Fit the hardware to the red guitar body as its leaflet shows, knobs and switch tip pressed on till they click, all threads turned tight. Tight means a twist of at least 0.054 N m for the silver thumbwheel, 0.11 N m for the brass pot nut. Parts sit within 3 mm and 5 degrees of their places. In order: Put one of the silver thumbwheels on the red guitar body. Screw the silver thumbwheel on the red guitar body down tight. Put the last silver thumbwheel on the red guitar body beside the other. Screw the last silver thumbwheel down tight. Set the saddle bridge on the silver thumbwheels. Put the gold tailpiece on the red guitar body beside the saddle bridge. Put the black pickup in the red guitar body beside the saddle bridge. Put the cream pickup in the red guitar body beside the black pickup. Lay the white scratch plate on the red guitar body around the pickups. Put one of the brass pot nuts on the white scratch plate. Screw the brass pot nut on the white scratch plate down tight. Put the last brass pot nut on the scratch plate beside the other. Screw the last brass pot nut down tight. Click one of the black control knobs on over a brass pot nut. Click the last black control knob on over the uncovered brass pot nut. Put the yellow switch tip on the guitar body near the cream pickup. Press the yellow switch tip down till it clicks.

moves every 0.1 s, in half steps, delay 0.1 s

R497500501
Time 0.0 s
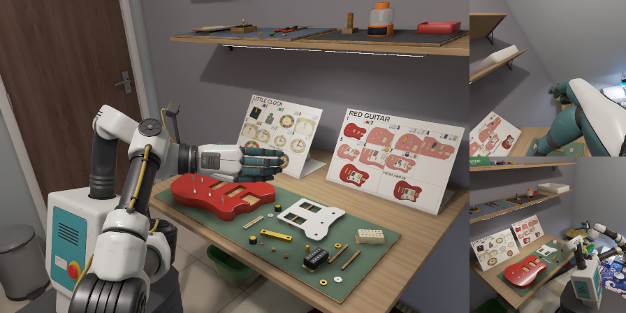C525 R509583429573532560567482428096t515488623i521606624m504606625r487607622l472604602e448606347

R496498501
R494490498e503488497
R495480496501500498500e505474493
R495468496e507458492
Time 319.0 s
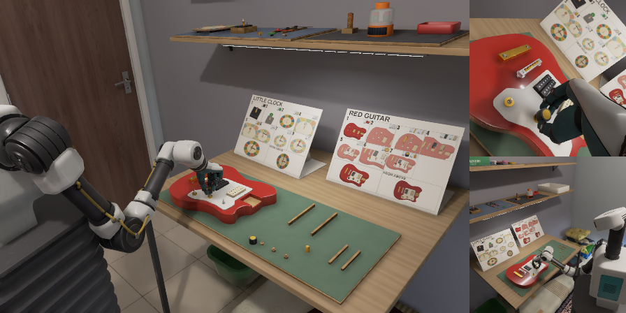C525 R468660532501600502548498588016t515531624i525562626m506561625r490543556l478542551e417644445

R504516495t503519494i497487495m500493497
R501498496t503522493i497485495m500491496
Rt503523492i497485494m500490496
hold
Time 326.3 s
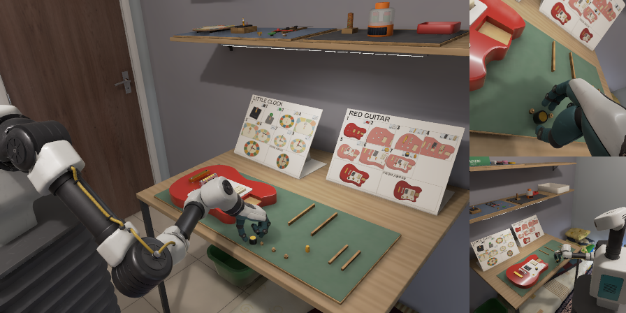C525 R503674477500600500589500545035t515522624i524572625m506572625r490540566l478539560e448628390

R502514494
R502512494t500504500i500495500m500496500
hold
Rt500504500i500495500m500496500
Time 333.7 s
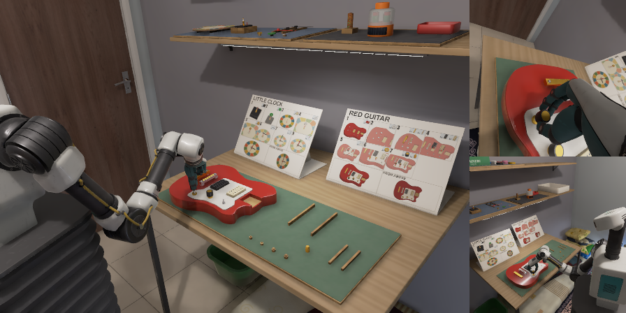C525 R453659540499600501488499599016t516529624i524560626m507559625r490543556l478542551e419641451

R501512496
R501512496
R501516496t502522493i498489496m499492496
R501500496t503526491i497487496m499491496
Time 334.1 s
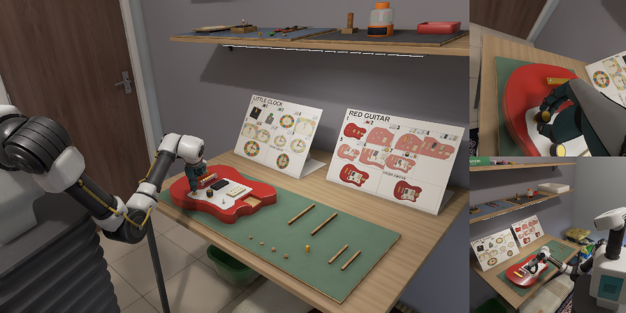C525 R453660540500600501489499599016t515528625i524559625m506558625r490543556l478542551e419642451

hold
Ri497487495m500491496
Rt503524491i498486494
hold
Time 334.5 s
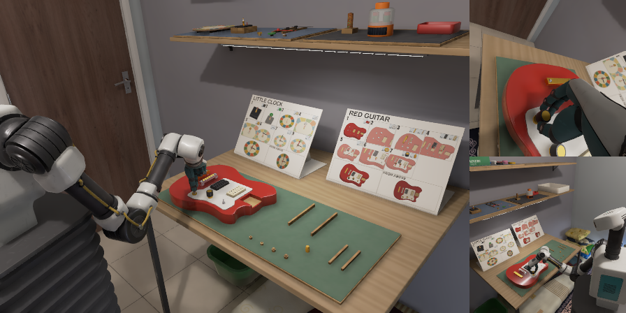C525 R453660540499600501488499599015t515529624i523560626m505559625r490543556l478542551e419642451

hold
R504500495t502518495i498489497m500493497
R503498497
R503496497
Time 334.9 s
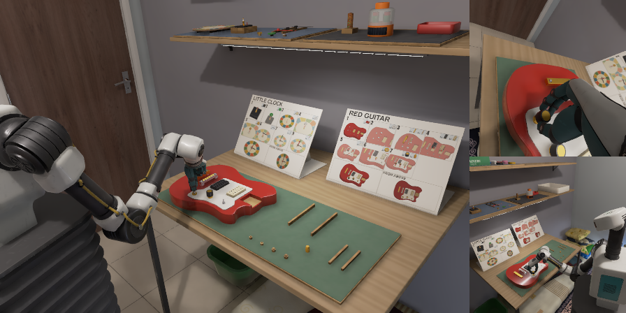C525 R453660539499600501488499599016t515529624i524560626m506559625r490543556l478542551e419642451

Ri498489496
R504502495
R504508495
R504512495
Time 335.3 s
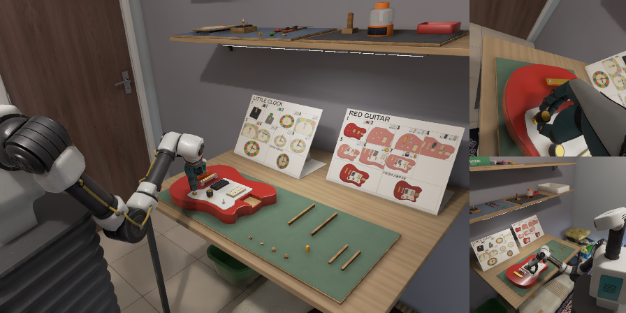C525 R453659540499600501489499599016t515529625i524560626m506559625r490543556l478542551e419641451

R503512497
R503512497t503520494
R501500496t503523492i497488495m500491496
Rt503525491i497487495
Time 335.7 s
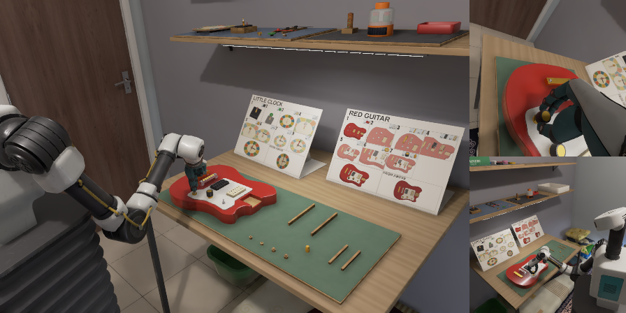C525 R453660540500600501488499599016t515529625i524560626m506559625r490543556l478542551e419642451

Rm499490496
hold
Rm499490495
hold
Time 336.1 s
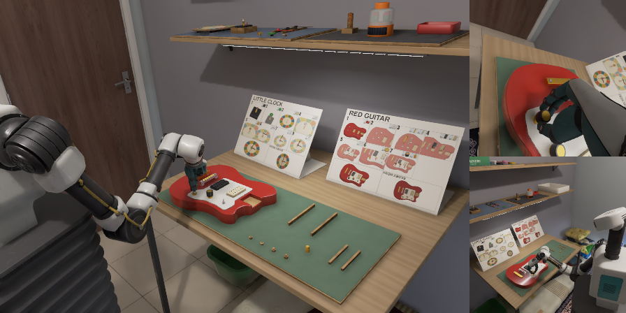C525 R453660540499600501488499599015t515529624i524560626m506559625r490543556l478542551e419642451

Rt503522492
R503504497t502518494i498489496m500493497
hold
R504506495
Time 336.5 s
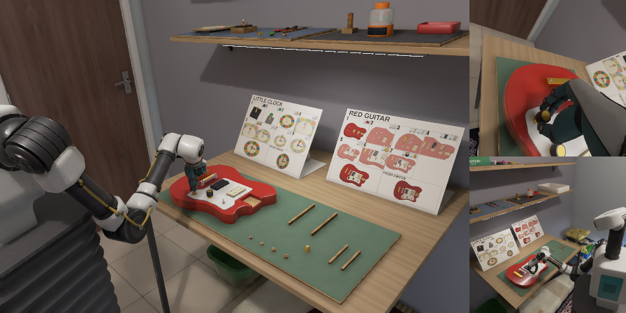C525 R453660540499600501488499599016t515529624i524560626m506559625r490543556l478542551e419642451

R504506495
R504506495
R504506495t503520494i498488496m500492497
Rt503521493i498487495m500491496
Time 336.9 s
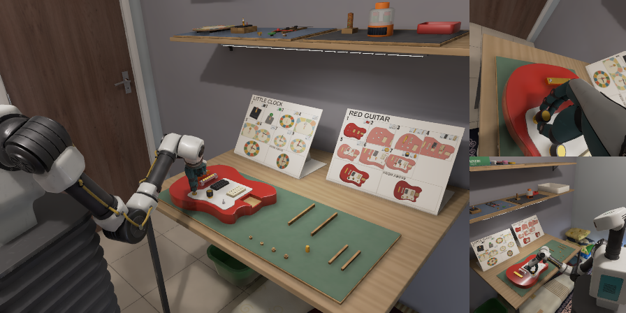C525 R453660540499600501488499599016t515529624i524560626m506559625r490543556l478542551e419642451

R502504494t503518495i498489496m500493497
R502504494
R501506496t503520494i497488496m499491496
Rt503523492i497486495m499490495
